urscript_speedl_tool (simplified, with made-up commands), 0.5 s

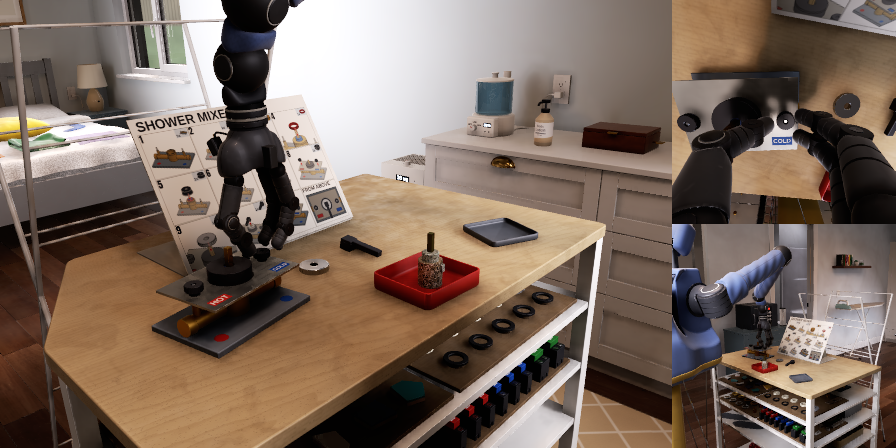R -130 317 840, 1 100 2, 64 -3 77, 25, tips 0 -24 177, 15 23 178, -15 23 178. Camera 420, -1 33 94, 100 4 0

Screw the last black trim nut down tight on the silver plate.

speedl(in_tool([-0.003, 0.001, 0.005, -0.01, 0.04, -1.91]), a=5)
rq_move(213)
set_thumb([0.000, 0.000, 0.000])
set_index([0.000, 0.000, 0.000])
set_middle([0.000, 0.000, 0.000])
